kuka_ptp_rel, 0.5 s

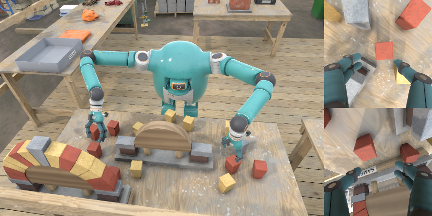R joints 83 100 -68 114 72 -53 -22, 555 -409 924, 55 -5 -83, 32 93 16, 76, tips 0 -47 145, 12 46 146, -12 46 147. L joints 111 69 -90 81 -76 88 63, 553 308 911, -12 6 -99, 87 49 -7, 76, tips 0 47 146, 12 -46 147, -12 -45 146. Torso joints 419. Base. Camera 1215 91 1795, -72 -14 -68, -15 99 -4

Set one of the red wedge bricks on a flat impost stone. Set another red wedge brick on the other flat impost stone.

R: PTP_REL {A1 -7.03, A2 1.05, A3 -3.40, A4 -0.96, A5 -12.50, A6 12.73, A7 -7.66}
R: GRIP(76.3)
L: PTP_REL {A1 -1.50, A2 -3.72, A3 -3.22, A4 -2.94, A5 -4.93, A6 0.53, A7 5.82}
L: GRIP(75.4)
